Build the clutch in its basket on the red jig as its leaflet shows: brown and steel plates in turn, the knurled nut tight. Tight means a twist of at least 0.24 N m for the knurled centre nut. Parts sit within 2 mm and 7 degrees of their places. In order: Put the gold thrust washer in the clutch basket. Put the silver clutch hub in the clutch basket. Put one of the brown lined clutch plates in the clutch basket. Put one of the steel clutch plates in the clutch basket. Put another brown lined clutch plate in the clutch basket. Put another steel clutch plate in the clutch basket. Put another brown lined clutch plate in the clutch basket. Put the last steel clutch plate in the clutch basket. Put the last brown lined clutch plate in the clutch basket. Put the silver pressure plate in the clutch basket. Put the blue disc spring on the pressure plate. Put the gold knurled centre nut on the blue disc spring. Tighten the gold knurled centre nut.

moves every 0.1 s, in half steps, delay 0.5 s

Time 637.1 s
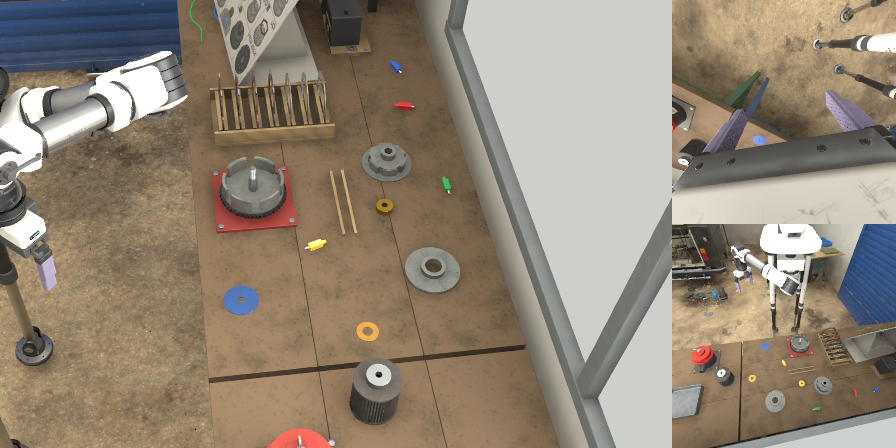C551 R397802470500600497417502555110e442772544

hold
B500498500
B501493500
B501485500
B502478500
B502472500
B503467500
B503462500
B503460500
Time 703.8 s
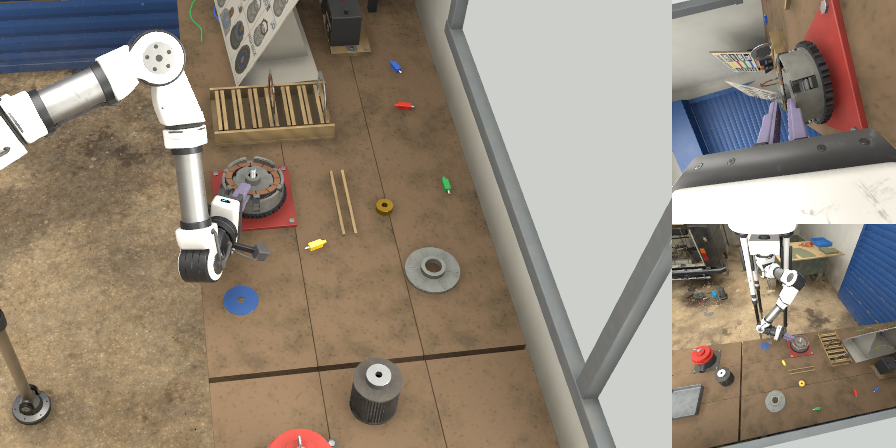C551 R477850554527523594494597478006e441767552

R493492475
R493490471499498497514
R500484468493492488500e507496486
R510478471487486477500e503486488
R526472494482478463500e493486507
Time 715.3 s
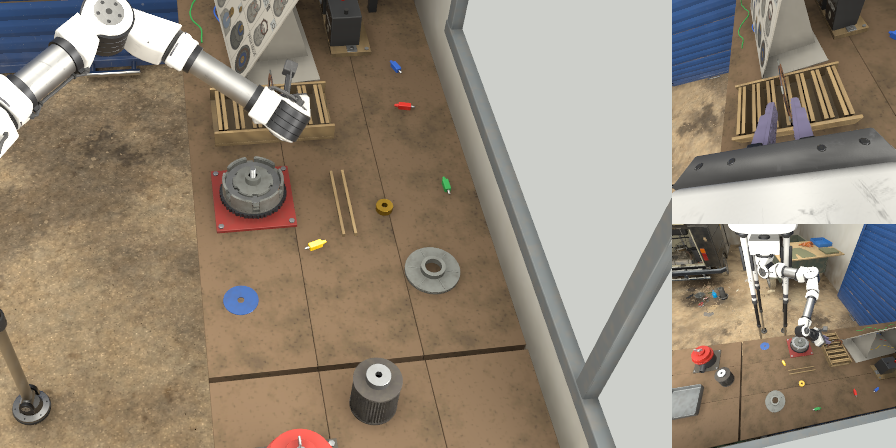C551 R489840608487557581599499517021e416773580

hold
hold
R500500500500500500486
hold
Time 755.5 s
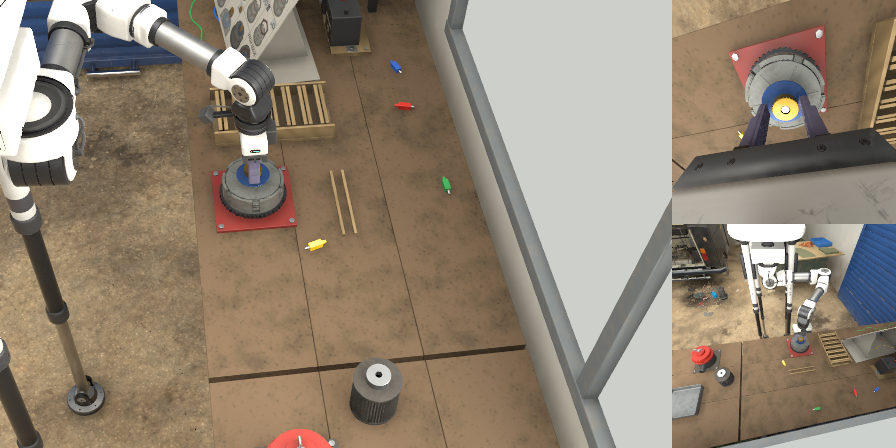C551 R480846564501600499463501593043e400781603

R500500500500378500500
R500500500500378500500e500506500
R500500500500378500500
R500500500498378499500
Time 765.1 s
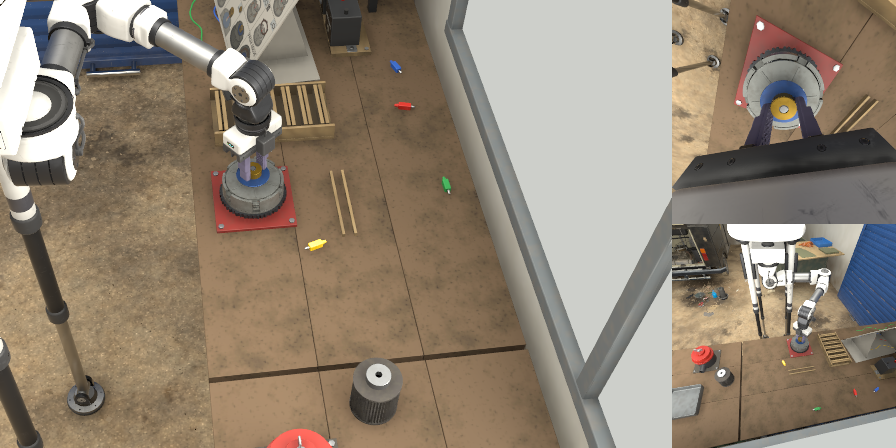C551 R480847564501600500573499568033e399781603

R500500500502622501500e506502499
R501500498500622500500
R501500498500622500500
R501500498500624500500
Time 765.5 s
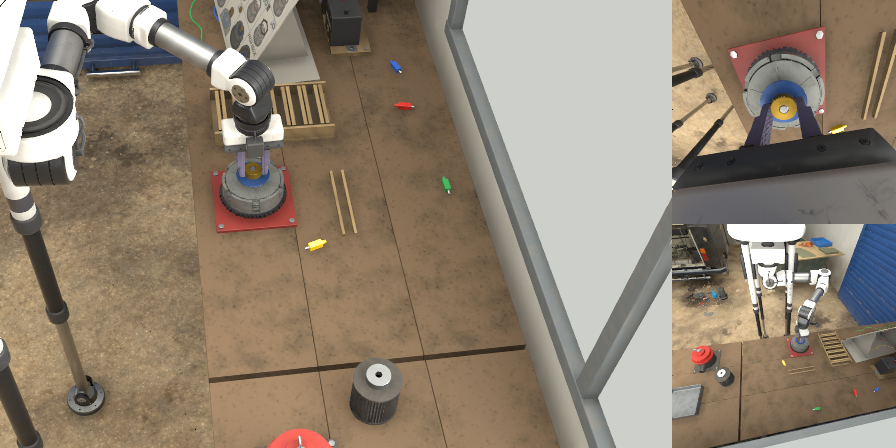C551 R480847564501600499600499509033e399782603

R501500498500624500500
R501500498500622500500
R502500497500622500500
R502500497501622498500
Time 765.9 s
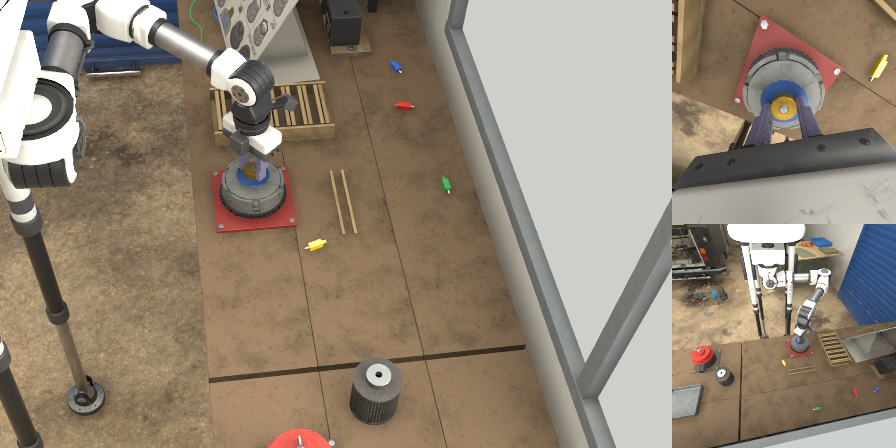C551 R480847564501600500570499429033e399782603

R502500497501622498500e503504499
R502500497501622498500
R502500497500624500500
R502500494500624500500
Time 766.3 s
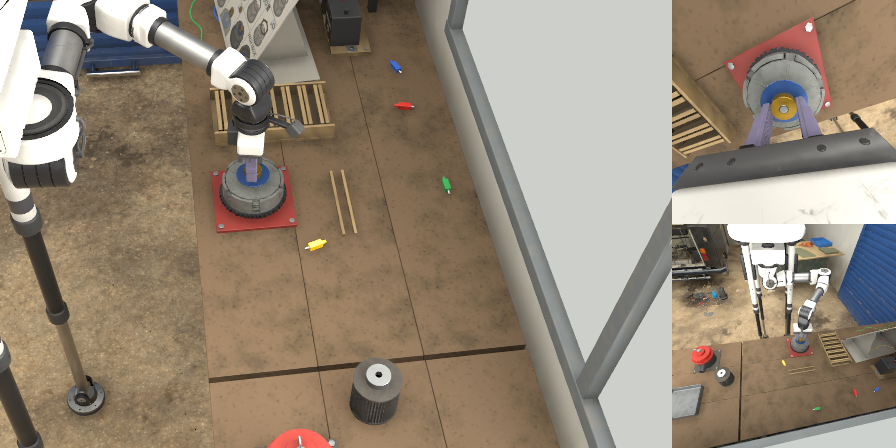C551 R480847564501600499478500402033e399781603

R502500494500622500500
R502500494498622499500e503506499
R499500494498624499500
R499500494498624499500
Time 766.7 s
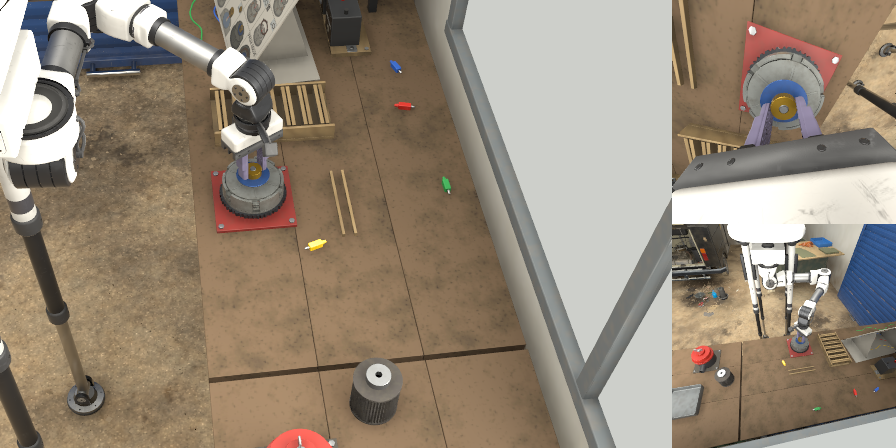C551 R480847565501600500410500455033e399781603

R499500494500622500500
R499500494500622500500e503506499
R499500494499622502500
R498500496499620502510
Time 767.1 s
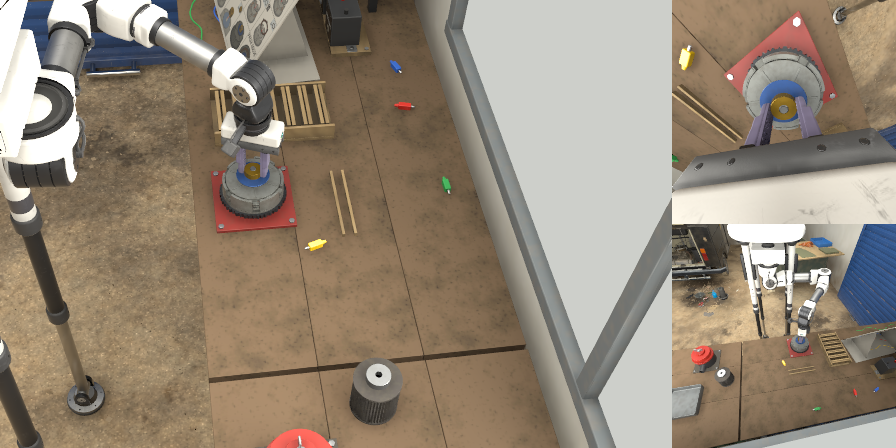C551 R480847565501600500409501541033e399781603

R498500496500606500509
R498500496500586500500
R498500499500550500500
R500500500500512500500
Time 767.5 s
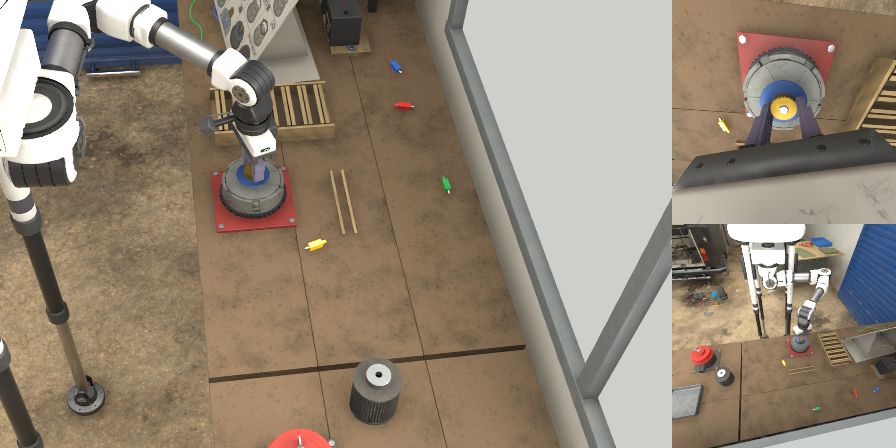C551 R481847564501600500464501593033e399781603

R502500501500470500500
R500500500500436500500
R500500500499406502500e499506502
R500500500499386502500
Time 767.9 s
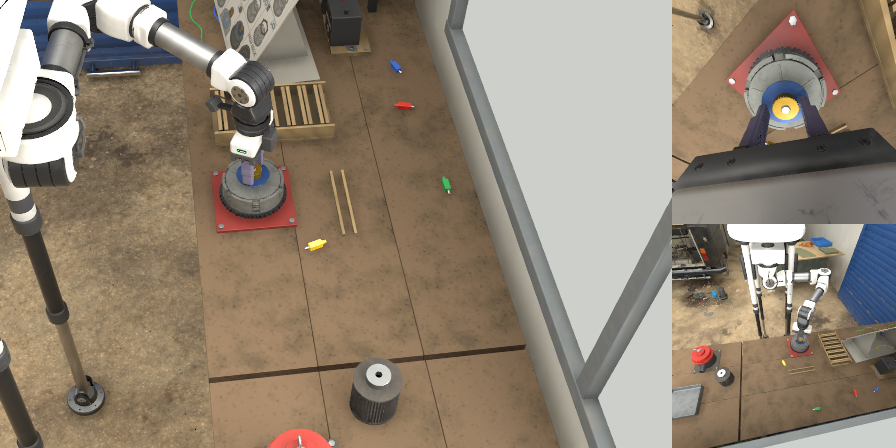C551 R480847564501600499533500595043e399781603

R500500500500378500500
R500500500500378500500
R500498500500378500500
R500500500500376500500
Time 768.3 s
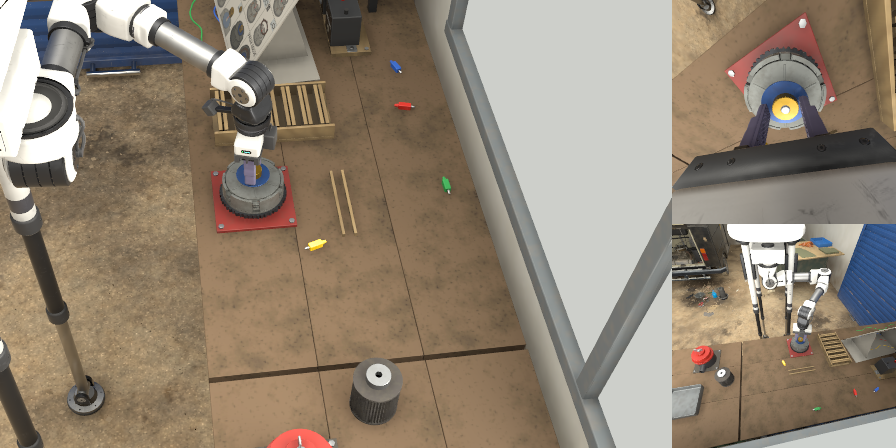C551 R480847564501600499495501600042e399781603

R500500500500376500500
R500500500500378500500e500508500
R500500500498378499500
R500500500498378499500
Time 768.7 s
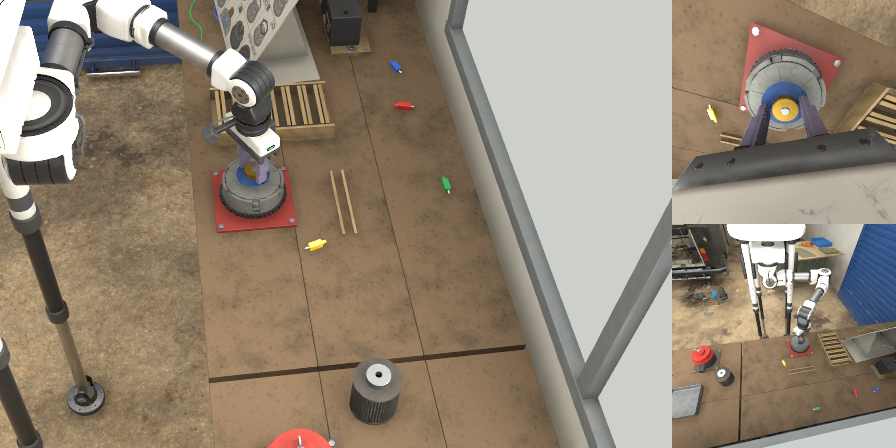C551 R480847564501600500426501568042e399781603

R500498500500376500500
R500500500500376500500
R500502500500378500500
R500500500500378500500
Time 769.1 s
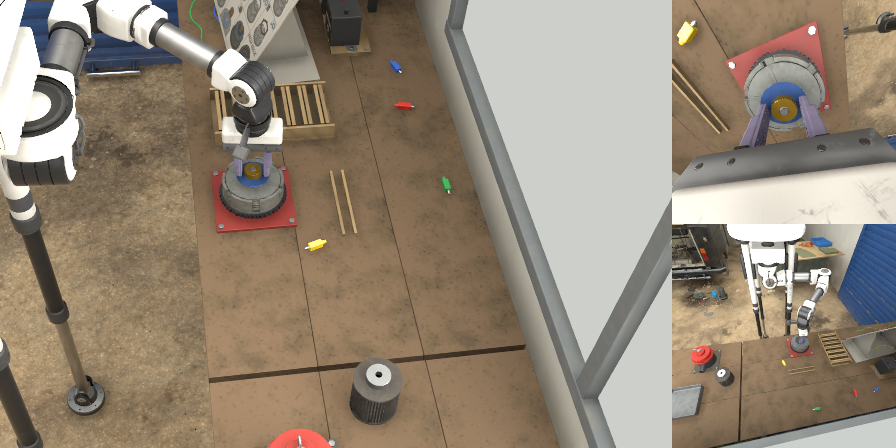C551 R480847564501600500401501485042e400781603

R500500500498378499500e501504498
R500500500498380499500
R500500500500394500500
R500498500500416500479e503504499
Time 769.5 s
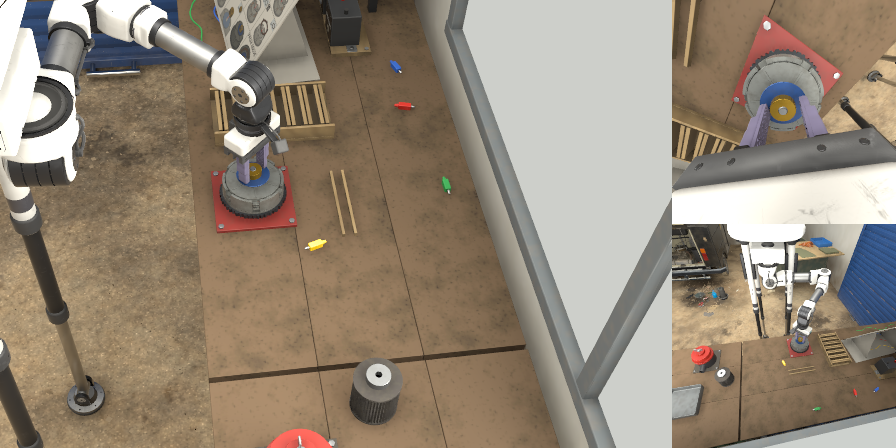C551 R480847564501600500450501413042e399781603

R500500500500450500500
hold
R500502500
hold
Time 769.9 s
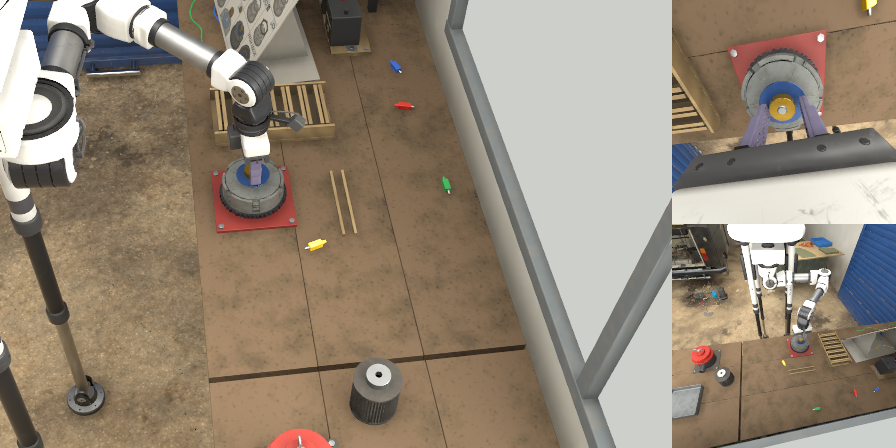C551 R480847564501600499534499406042e399782603

hold
hold
hold
R501502498500534500500
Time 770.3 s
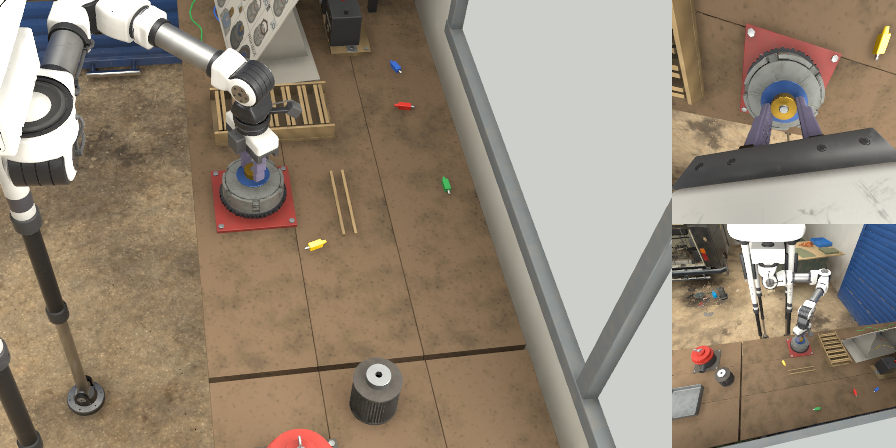C551 R480847564501600500561499421033e399782603

R501502498500568500500
R501502498500596500500
R501502498500614500500
R502502497500624500500e503502499
R502502497500626500500
R501502496500626500500
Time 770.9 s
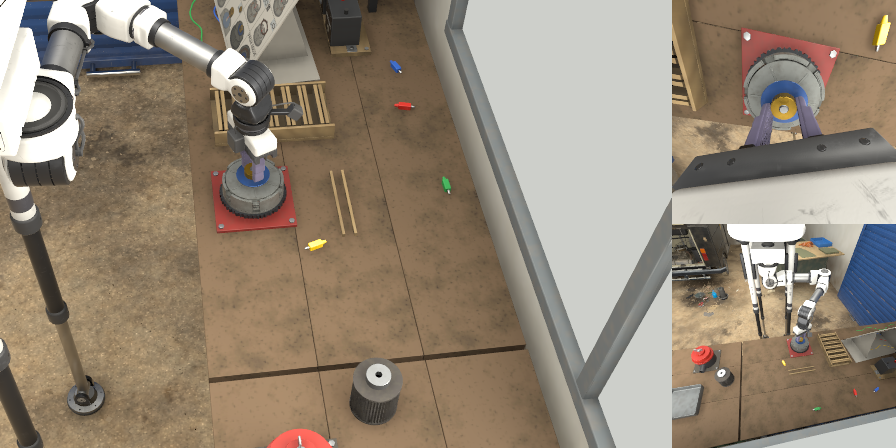C551 R480847564501600500548499412033e399782603

R501502496500626500500
R501502496500626500500
R501502496500626500500
R501502496500626500500e499504502
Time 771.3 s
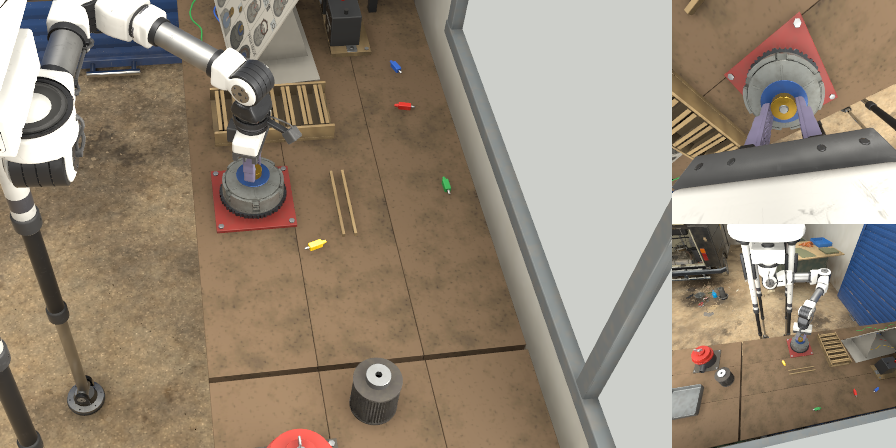C551 R480847564501600500470500405033e399781603

R499502494500628500500
R499502494500628500500
R499502494500628500500e500502500
R499502494499626502500
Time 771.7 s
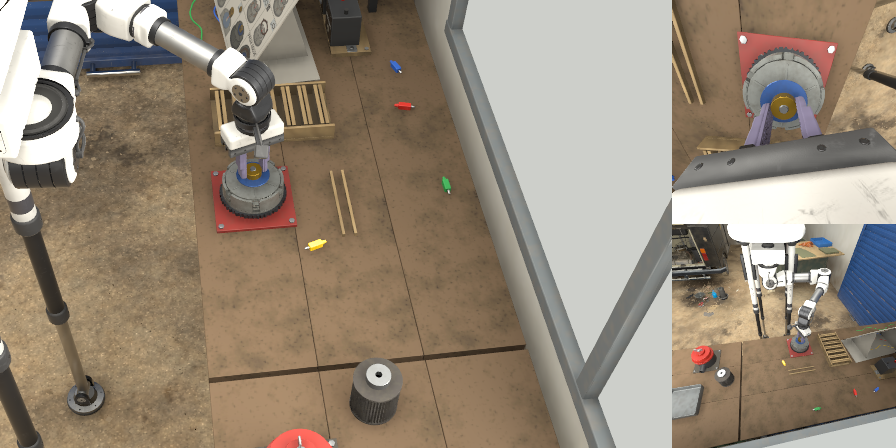C551 R480847564501600500404501473033e399781603

R498502496499626502500
R498502496500628500500
R499502497498624499500e494508501
R499502497498610499500
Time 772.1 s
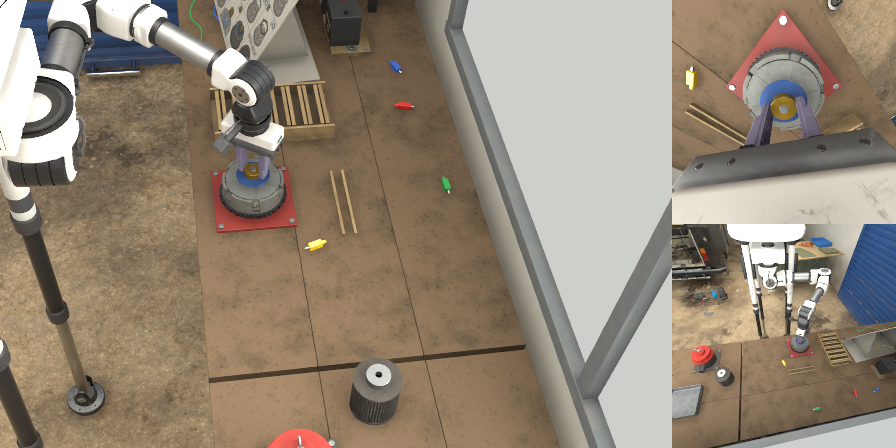C551 R480847564501600500419501559033e399781603

R501502496500588500500
R501500496500554500500
R501500496499524502500
hold
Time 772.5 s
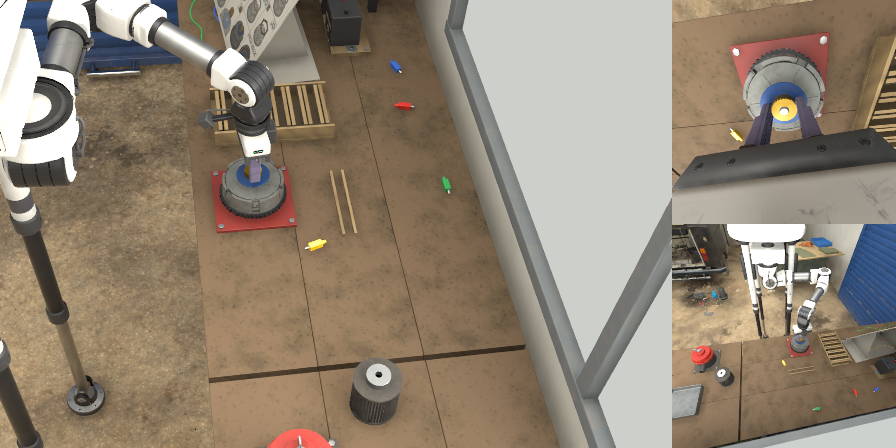C551 R480847564501600500483500599033e399780603

hold
R501500496498504499517
hold
hold
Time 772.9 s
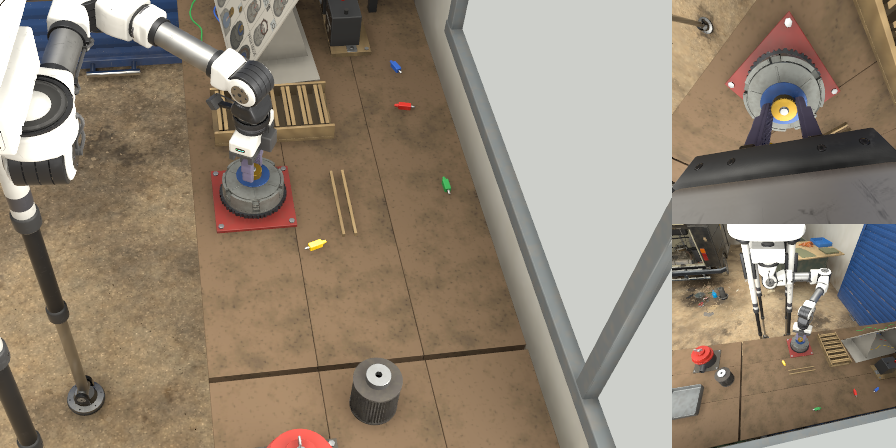C551 R480847564501600500533500594033e399781603

hold
hold
R499500502
hold
hold
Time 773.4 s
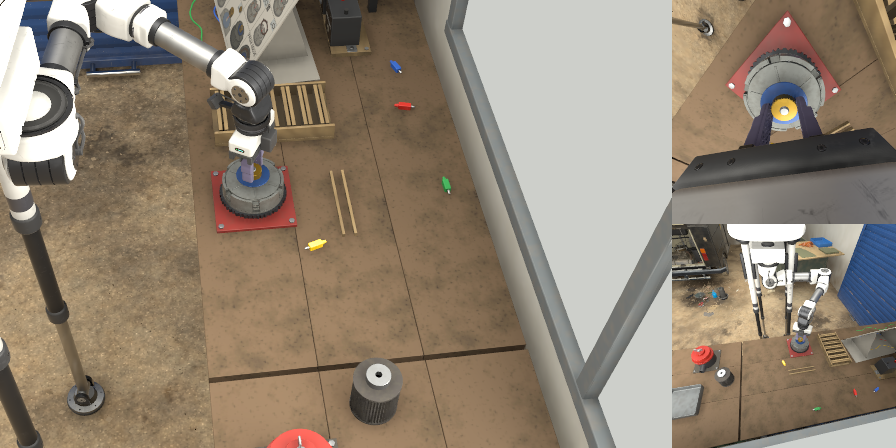C551 R480847564501600500535500594048e399781603

hold
R500476500
R498448499
R489426498
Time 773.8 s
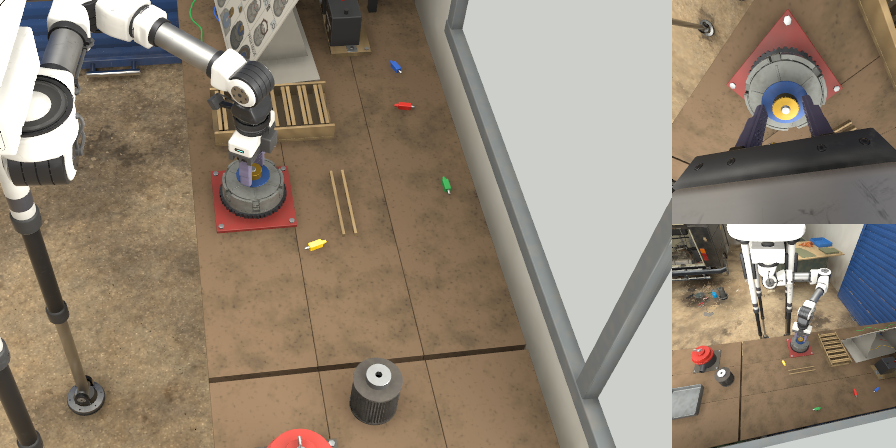C551 R480847564501600499535500594050e399781603

R476416496500500500530
R460416495e461466493
R451426491
R455442491
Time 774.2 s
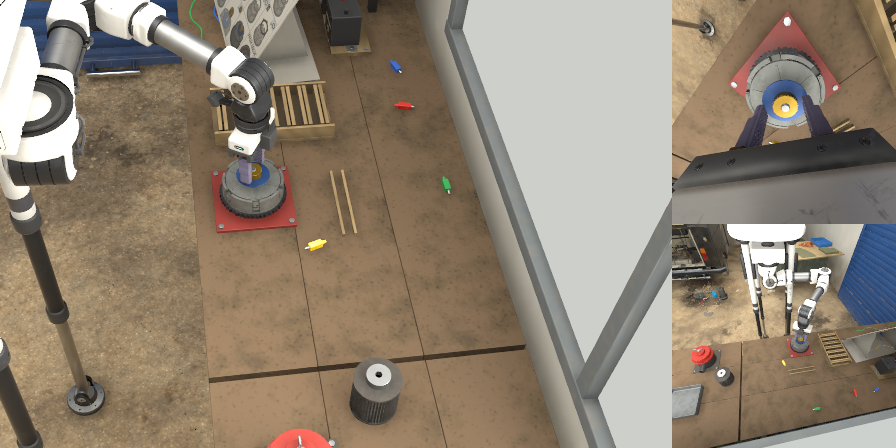C551 R480842564501600499535500594050e399778603

R466458496
R481480496
R494494498
R500500500
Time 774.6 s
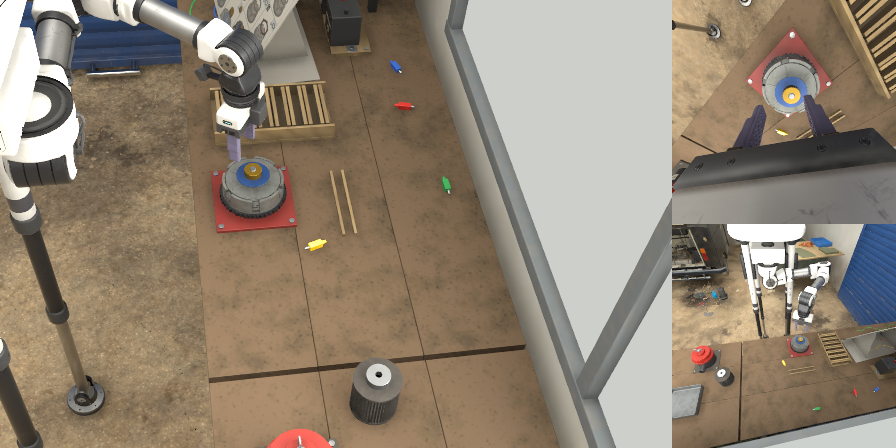C551 R474827563502600500535500593061e394772602

hold
hold
hold
hold
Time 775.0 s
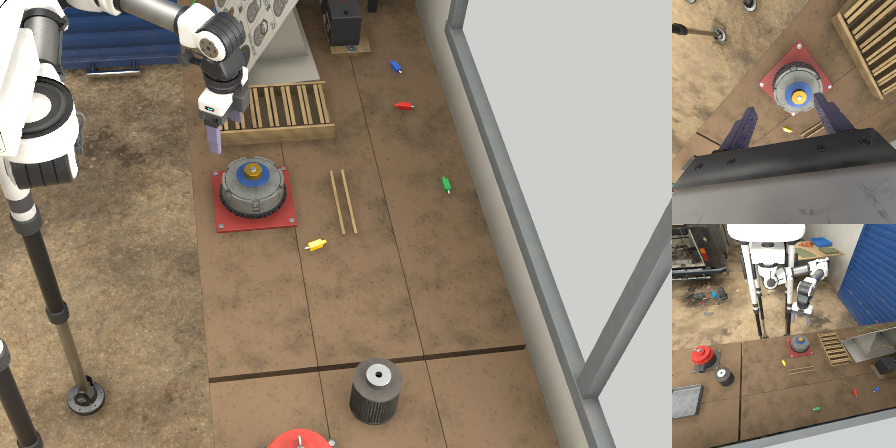C551 R468820562501600500536500593080e386768601

hold
hold
hold
hold
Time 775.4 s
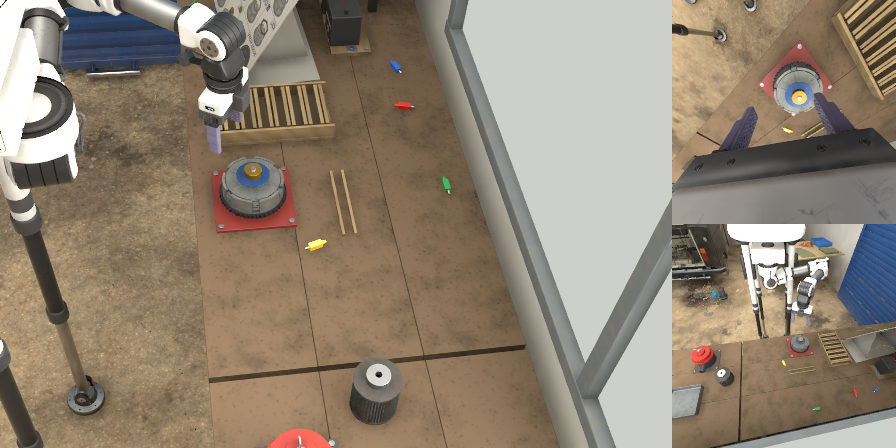C551 R468820562501600500536500593080e387768601

hold
hold
hold
hold
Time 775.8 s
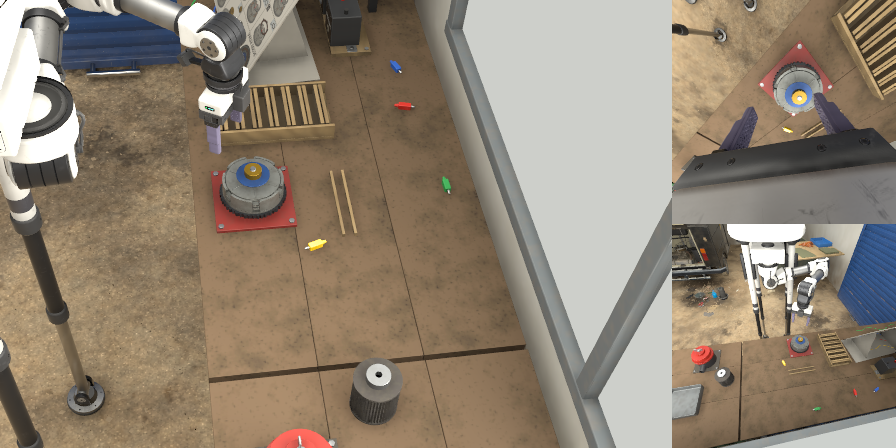C551 R468820562501600500536500593080e387768601

done
